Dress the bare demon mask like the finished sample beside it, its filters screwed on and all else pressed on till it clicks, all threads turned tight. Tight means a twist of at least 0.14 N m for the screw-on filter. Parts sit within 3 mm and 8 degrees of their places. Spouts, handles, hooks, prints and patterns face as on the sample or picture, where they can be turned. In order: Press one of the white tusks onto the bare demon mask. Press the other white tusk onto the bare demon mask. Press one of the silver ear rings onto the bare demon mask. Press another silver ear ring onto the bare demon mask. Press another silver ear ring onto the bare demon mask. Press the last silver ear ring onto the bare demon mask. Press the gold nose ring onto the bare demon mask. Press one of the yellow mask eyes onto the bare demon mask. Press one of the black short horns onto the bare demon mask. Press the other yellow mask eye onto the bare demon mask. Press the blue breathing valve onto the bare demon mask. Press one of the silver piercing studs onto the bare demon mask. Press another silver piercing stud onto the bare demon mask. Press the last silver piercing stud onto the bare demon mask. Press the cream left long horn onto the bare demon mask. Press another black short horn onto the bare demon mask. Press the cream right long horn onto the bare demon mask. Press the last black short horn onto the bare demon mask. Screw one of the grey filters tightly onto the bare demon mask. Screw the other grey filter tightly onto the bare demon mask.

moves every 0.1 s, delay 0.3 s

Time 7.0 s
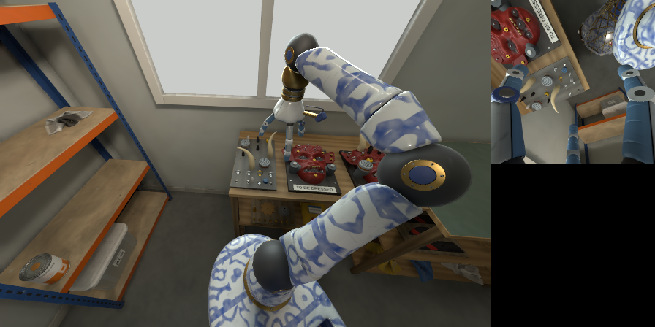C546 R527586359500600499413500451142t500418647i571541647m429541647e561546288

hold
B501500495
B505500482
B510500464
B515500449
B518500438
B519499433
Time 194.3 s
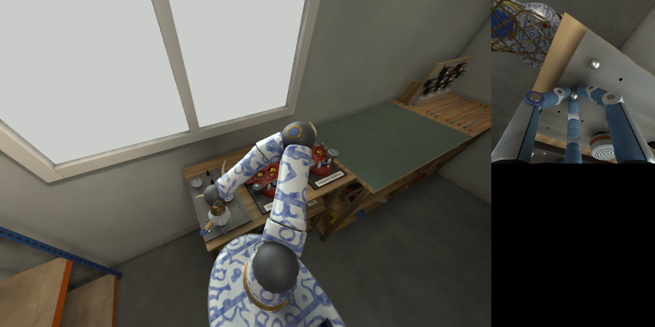C546 R470682325500600500456500590013t500487647i513508647m488507646e534572343

Rt500511495i488493494m509495494
R500499500
R500493500t500509496
R501486501i490494495
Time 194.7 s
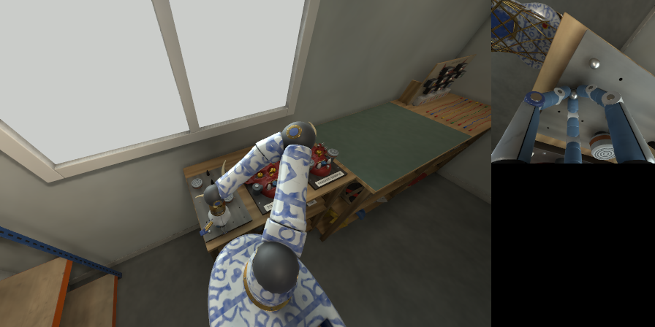C546 R470682325500600500456500590011t500487647i513507647m489506647e534572343

R505483506
R511482513
R520482525
R527483534i489493494m510495495e539499481
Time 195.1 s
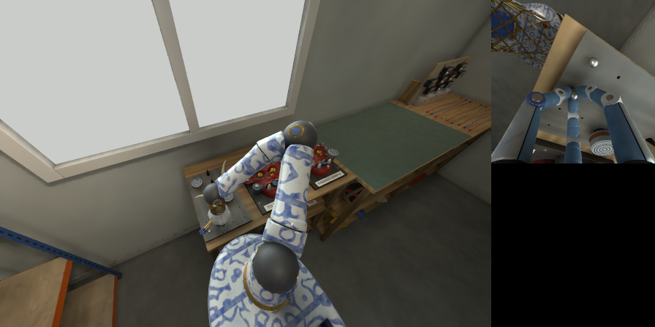C546 R470678326500600500456500590009t500489647i512507647m490506646e537569340

R532484539t500510495i488492493m511494493e540503480
R533486541t500511495i487491493m512493493e535505482
R532487541i486491491m513493492e528505483
R532487541i486491492e523505485
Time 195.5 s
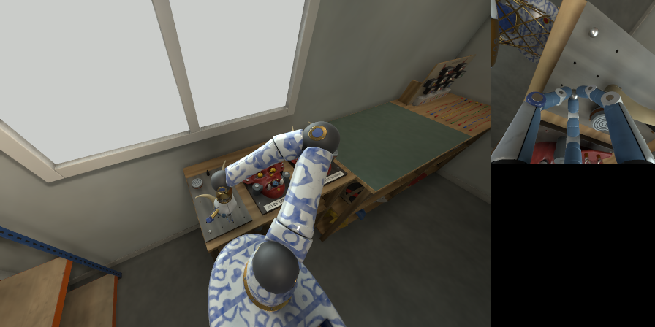C546 R478671335500600500456500590009t500489647i512507647m490506646e548567335

R533487541e520506488
R533487541t500511494e516506491
R533487542e512506493
R533487542e509507496
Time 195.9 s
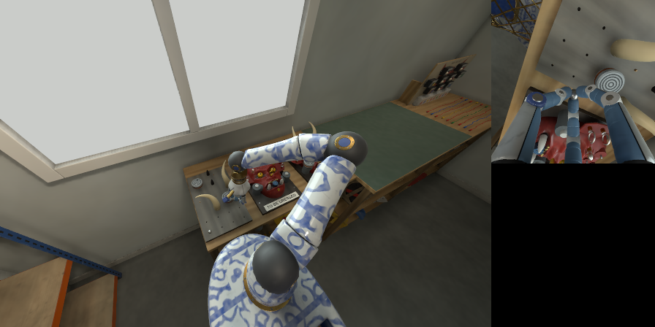C546 R493665354499600499456500590008t500489647i512507646m490506646e564570326

R533487541e507508499
R532487541e504508502
R532487541e501508505
R532487542e499508507
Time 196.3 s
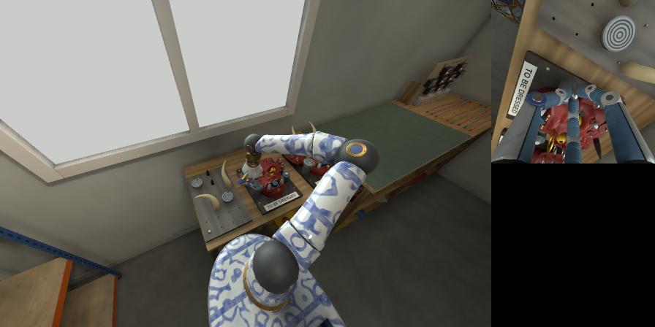C546 R507659372499600499456500590008t500489646i512507646m490506646e569574324

R532489542e497510511
R532492542e495512514
R531498541e493514516
R529505538e491517519
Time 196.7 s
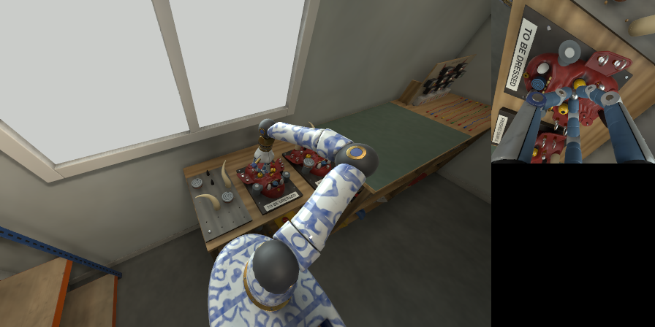C546 R520653390499600499456500590008t500489646i512507646m490506646e569578327

R522514530501500498500
R515520521
R507518511501500499500
R502514504
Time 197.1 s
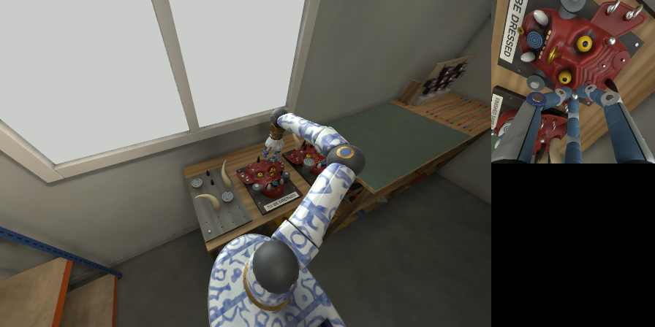C546 R532653405498600499456500590008t500489646i512507647m490506646e567583331

R500507501t500509495i488492493m511494494
Rt500507496i490493494m509495495
hold
hold
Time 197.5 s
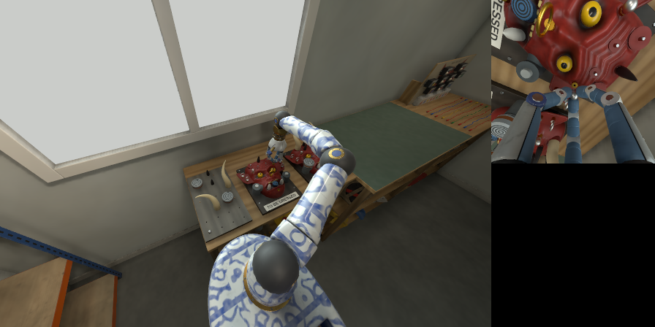C546 R536660410500600500456500590008t500489646i512507646m490506646e566589335

R499501500
R498503500
R498505500
R500505500
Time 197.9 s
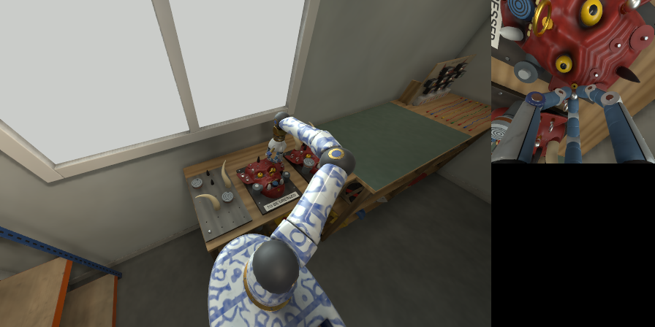C546 R536661411500600500456500590009t500488646i512507646m490506646e566588335

R500504500
R500504500
R500504500
R500504500
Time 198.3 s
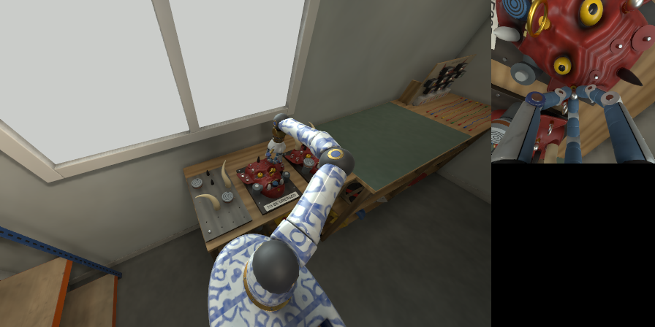C546 R536663411500600500456500590009t500488646i512507646m490506646e566589336

hold
hold
hold
Rt500504499i495497498m504498498
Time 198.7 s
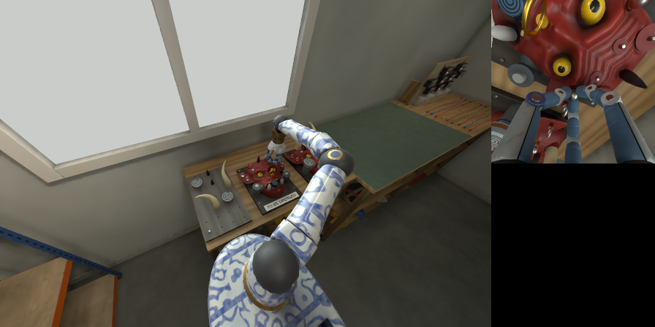C546 R536665411500600500456500590009t500488646i512507646m490506646e566590336

Rt500501500i499500500m501500500
Rt500499500i501500500m499500500
Rt500498499i501501499m499501499
Rt500498499i502501499m498501499
Rt500497500m498501500
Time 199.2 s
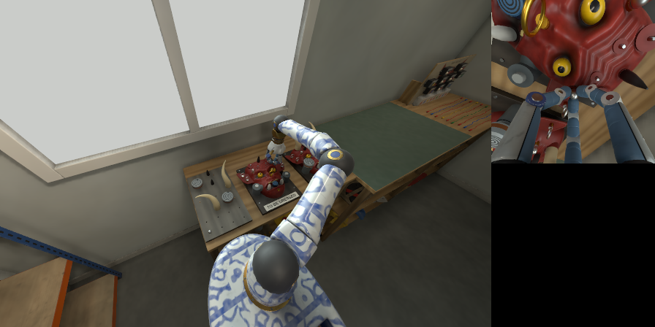C546 R536664411500600500456500590011t500488647i513508647m489507647e566590336

Rt500498500i502501500m498501500
Rt500498500i500500501
R500498500m499501500
R500496500i499500500m499501501
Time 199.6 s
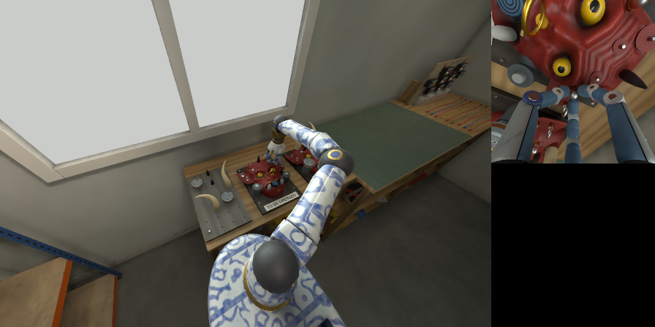C546 R536664411500600500456500590017t500484647i515509646m487508646e566590336

R500492500t500505500i495497500m503498501
R500489500
R499490500i495497500m504497500
R500495500t500505500i495497499m505497499
Rt500505500i495497499m505497499
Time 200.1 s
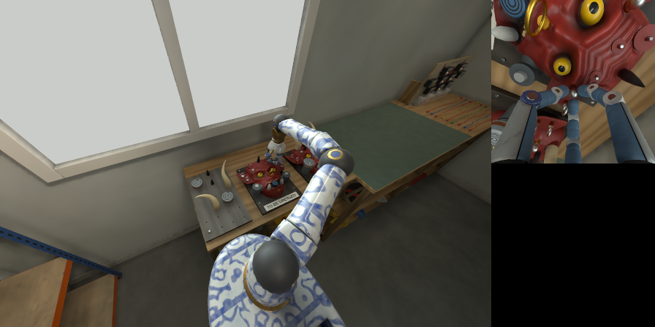C546 R536663411500600500456500590016t500484646i514508647m486508647e566589335

R500500500t500505500i495497500m504497500
R500501500t500505500i496497500m504498500
R500502500t500503500i498499500m503499500
R500504500t500505498i494496497m506497497
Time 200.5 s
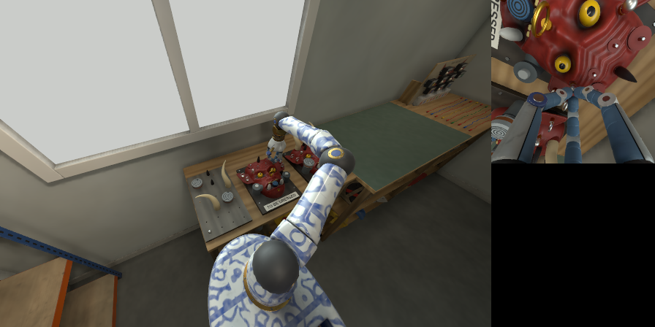C546 R536660411500600500456500590002t500492647i507504647m492504646e565588335

R500506500t500506497i493496496m506496496
R500508500
R500509500t500508496i491494494m509495495
R501511500
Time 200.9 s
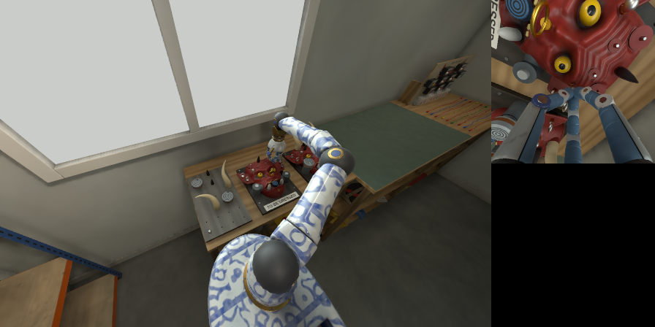C546 R536661411500600500456500590000t500493648i507504648m493504648e565589335

R501513500i491494495
R501515500
R501517500
Re499503502
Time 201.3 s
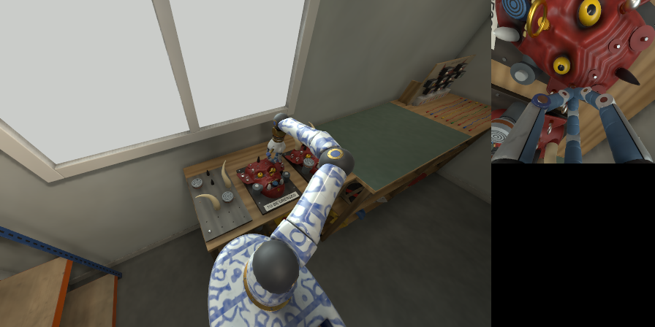C546 R535662411500600501456499590000t500494647i507504647m493504647e566589336

hold
hold
R501513500
R501507500
